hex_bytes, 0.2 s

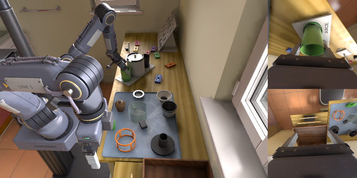R -111 431 283, 0 100 0, 7 0 100, 110. L -101 819 1180, 36 90 24, -52 -2 86, 74. Base. Camera 909, -3 65 76, 100 5 0

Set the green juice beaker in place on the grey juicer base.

8047FB8008008008000008207FA8338008008006A0800800800
